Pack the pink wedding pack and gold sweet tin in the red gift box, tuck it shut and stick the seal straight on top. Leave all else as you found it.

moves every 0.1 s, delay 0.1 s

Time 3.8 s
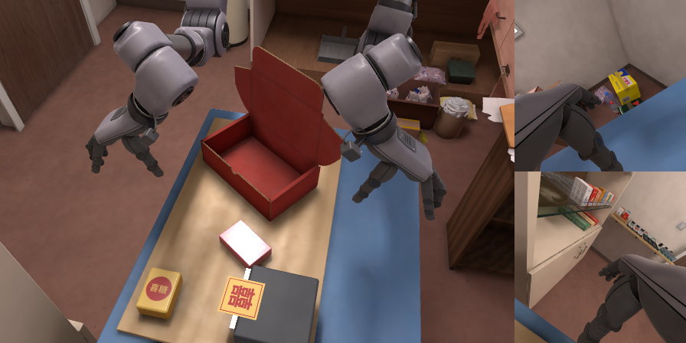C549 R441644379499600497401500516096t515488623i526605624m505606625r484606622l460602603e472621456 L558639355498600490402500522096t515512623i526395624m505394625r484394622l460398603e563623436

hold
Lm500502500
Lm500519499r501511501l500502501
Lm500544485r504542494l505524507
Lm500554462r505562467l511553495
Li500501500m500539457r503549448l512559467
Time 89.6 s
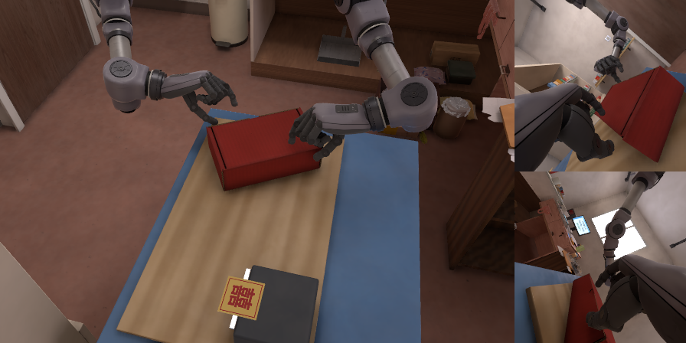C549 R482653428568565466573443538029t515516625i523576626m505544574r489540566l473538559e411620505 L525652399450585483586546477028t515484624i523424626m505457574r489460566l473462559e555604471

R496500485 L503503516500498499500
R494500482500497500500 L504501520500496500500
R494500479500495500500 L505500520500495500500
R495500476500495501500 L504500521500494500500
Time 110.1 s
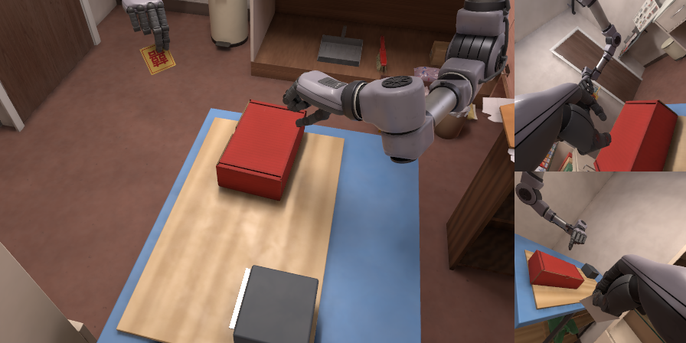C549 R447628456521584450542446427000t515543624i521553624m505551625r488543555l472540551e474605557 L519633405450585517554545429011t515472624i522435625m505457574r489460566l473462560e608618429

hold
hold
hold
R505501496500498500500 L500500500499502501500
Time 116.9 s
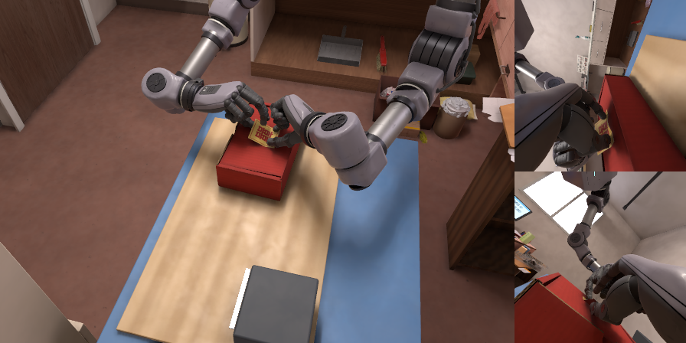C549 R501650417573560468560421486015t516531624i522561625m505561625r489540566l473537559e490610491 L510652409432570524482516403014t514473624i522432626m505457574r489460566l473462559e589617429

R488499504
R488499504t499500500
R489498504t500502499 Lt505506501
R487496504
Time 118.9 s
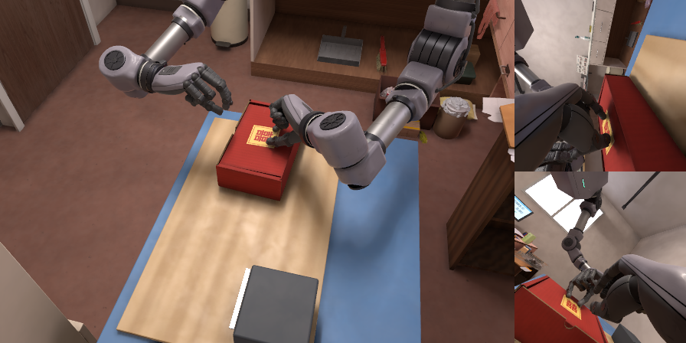C549 R483639417570564469563423485014t515533625i522561625m505561625r489540566l473537559e478603489 L510652409433570524482516403012t514472624i522433626m505457574r489460566l473462559e589617428

L498496502t502503500i500501499
L490496504
L483499505
L487505504t500499500
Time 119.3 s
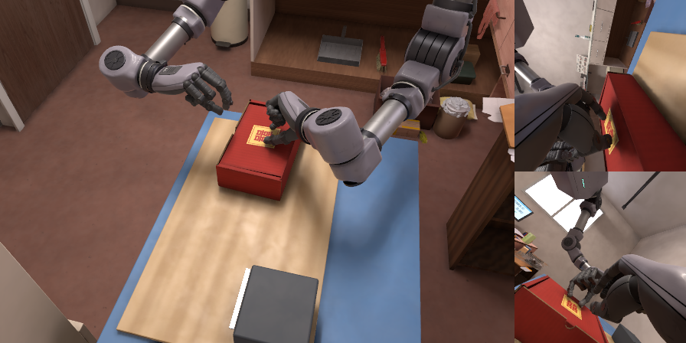C549 R483639417570564469563423485014t515533625i522561625m505561625r489540566l473537559e478604489 L507651411433571524482515403014t515474624i522434625m505457574r489460566l473462559e588617429

L496509501
L501508500
L501505501i500500501
L501500501t502502501
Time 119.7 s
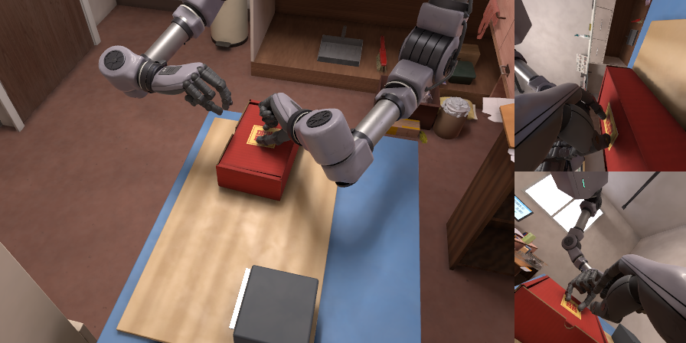C549 R483639417570564468563423485014t515533625i522561625m505561625r489540566l473537559e478603489 L504652411433570524482515403012t513472624i522433625m505457574r489460566l473462559e585617429

L500496502
L491496504t502502501
L484499505t501500500
L487505504t500499500
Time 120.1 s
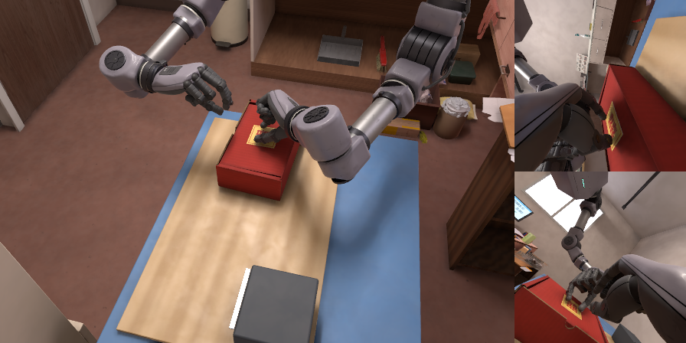C549 R483639417570564469563423485014t515533625i522561625m505561625r489540566l473537559e478604489 L502651412433571524482515403015t515475625i522433626m505457574r489460566l473462559e584617430

L496509502
L501508500
L501506500
L501501500i500501499
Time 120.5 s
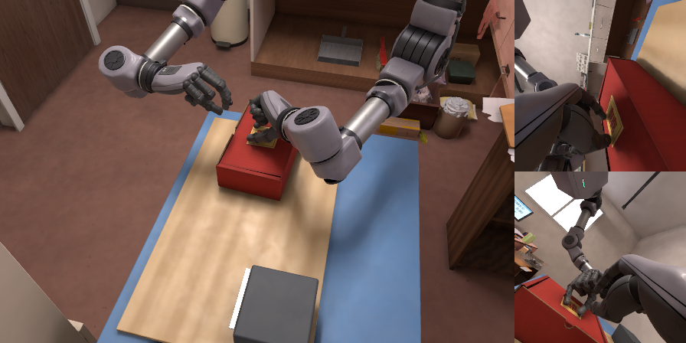C549 R482639417570564469563423485014t515533625i522561625m505561625r489540566l473537559e478603489 L500652413433570524482516403013t514472624i522433626m505457574r489460566l473462559e581616430

L501496499t502502500
L498495491
L495498483
L496505487
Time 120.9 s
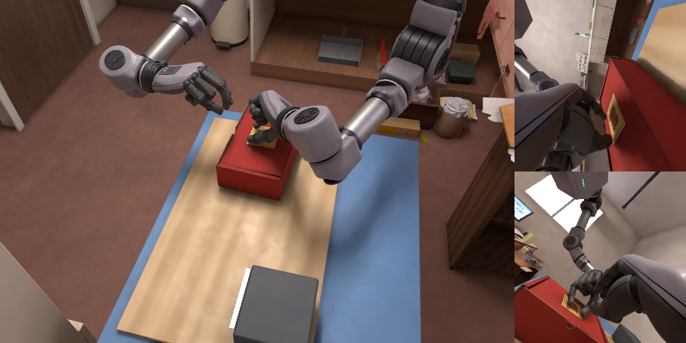C549 R483639417570564468563423485014t515533625i522561625m505561625r489540566l473537559e478604489 L499651409433571524482515403014t515474624i522434625m505457574r489460566l473462559e580615427

L499509496
L501508501
L501505501
L501500501i500500501
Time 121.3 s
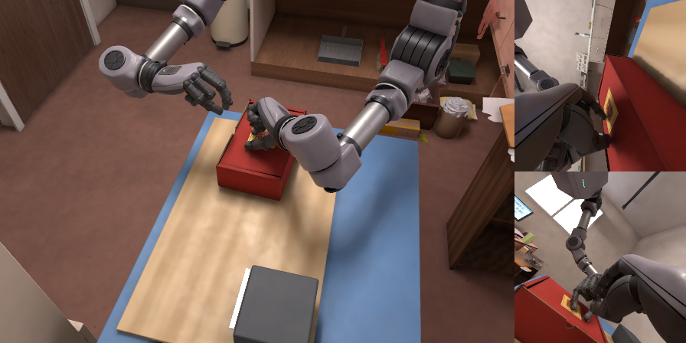C549 R482639417570564468563423485014t515533625i522561625m505561625r489540566l473537559e478603489 L498652408433570524482515403013t514473624i522434625m505457574r489460566l473462559e579614425

L502496501i500500501
L510495498
L516497495
L513504496
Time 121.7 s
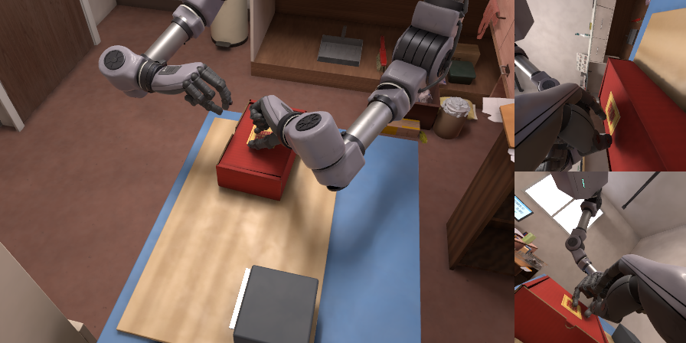C549 R482639417570564469563424485014t515533625i522561625m505561625r489540566l473537559e478604489 L501651407433571523482515403014t515474624i522433626m505457574r489460566l473462559e580615425

L505510499
L500508501
L499506501t501500500
L500501501
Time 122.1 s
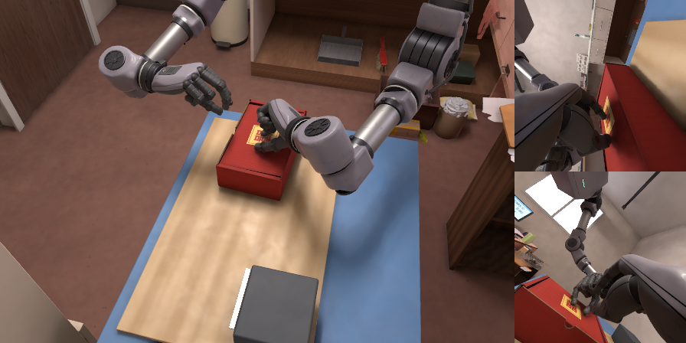C549 R483639417570564468563423485014t515533625i522561625m505561625r489540566l473537559e478603489 L503652406433570524482515403013t514473624i522433626m505457574r489460566l473462559e583615425

L501496501i500501499
L508495498
L516497495
L513505496
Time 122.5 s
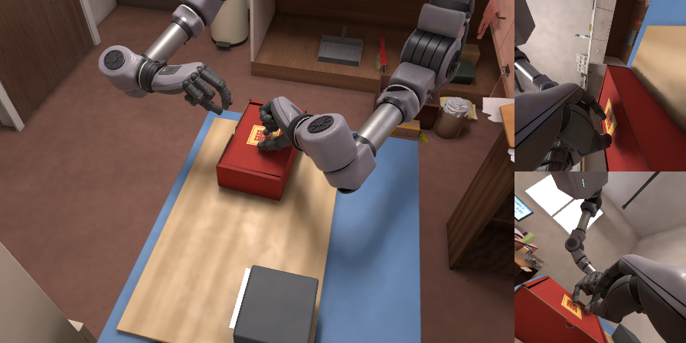C549 R482639417570564468563423485014t515533625i522561625m505561625r489540566l473537559e478604489 L507650405433571523482515403013t515473624i522434625m505457574r489460566l473462559e586616425

L505510499
L500508500
Li500500501
Lt502502501
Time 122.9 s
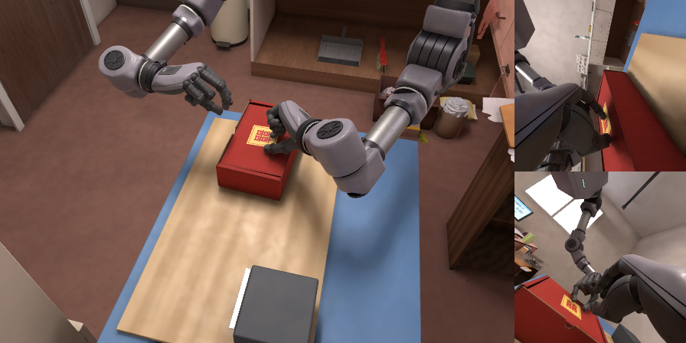C549 R483639417570564469563423485014t515533625i522561625m505561625r489540566l473537559e478603489 L508652405433570524482516403012t514472624i522433625m505457574r489460566l473462559e587615424

hold
Lt502503501
hold
R500499501t500498500i500502500m500502500 L499505502t502505501i500499500
R500494501t500495500i500505500m500505500 L499500501t503509501i501495501
R500489501t500492500i501508500m500508500 L500493501t503515500i501490500
R500485500t500490500i501510500m500510500 L507479498t503519500i501488500
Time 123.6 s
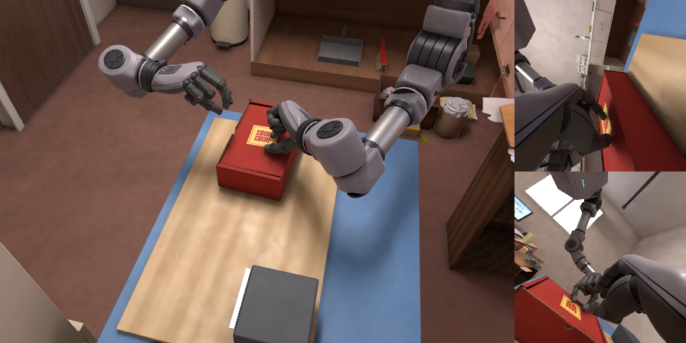C549 R482637417570564469563424485020t515529625i522565625m505565625r489540566l473537559e479604490 L508651405433570524482516403017t515476625i523430626m505457574r489460566l473462559e587616424

R500483499t500489500i501511500m500511500 L514468495t500513499i501490499
R501482499t500489500i501511500m500511500 L520465493t498504500i500495500
R501482500t500490500i501509500m500509500 L521467493t498499500
R500485500t500494500 L516476495t499497500
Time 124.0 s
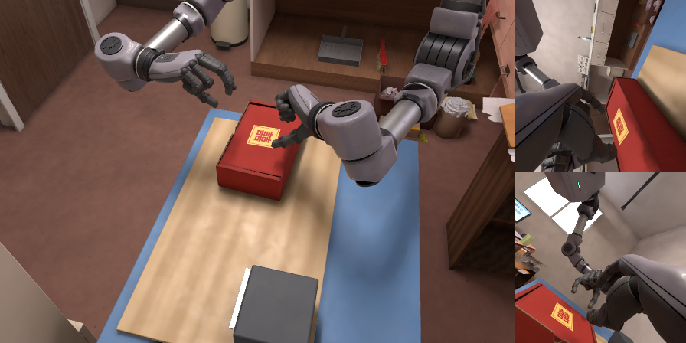C549 R482630417570564468563424485044t515518625i523577625m505577625r489540566l473537559e480605491 L514640403433571523482515403038t516491624i524419626m505457574r489460566l473462559e592616423

R500487500i500502500 L510485496
R500492501 L504493498
L501498500
hold
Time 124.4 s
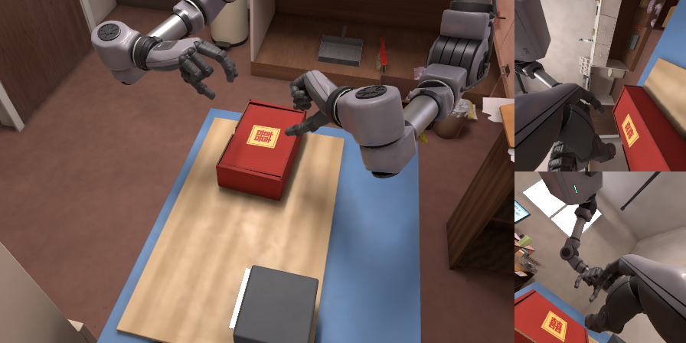C549 R483625417570564469563424485055t515512625i524582625m505582625r489540566l473537559e481606491 L519632401433571523482515403035t515488624i524419626m505457574r489460566l473462559e596615420

hold
hold
hold
hold
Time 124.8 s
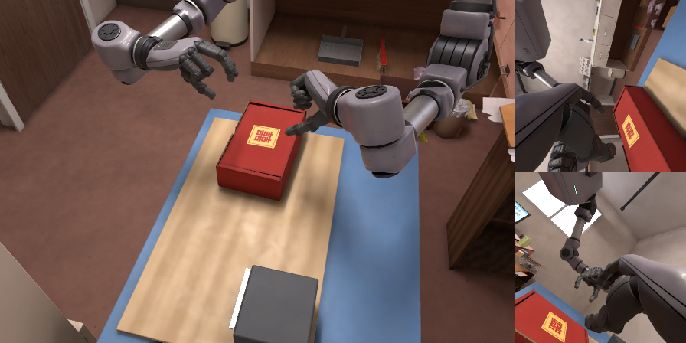C549 R483625417570564469563423485055t515512625i524582625m505582625r489540566l473537559e481606491 L519632402433571523482515403035t515488624i524419626m505457574r489460566l473462559e596615420

hold
hold
hold
hold
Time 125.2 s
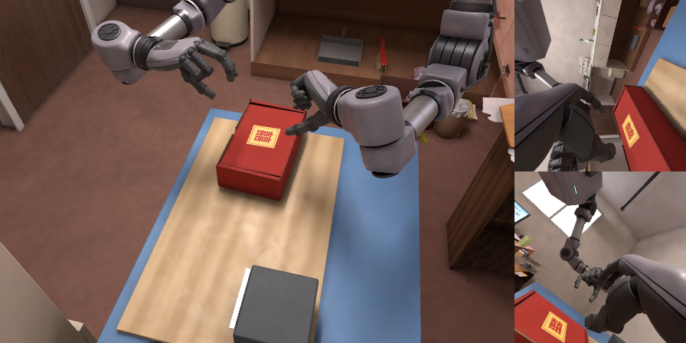C549 R483625417570564469563423485055t515512625i524582625m505582625r489540566l473537559e481606491 L519632402433571524482515403035t515488624i524419626m505457574r489460566l473462559e596615420

done
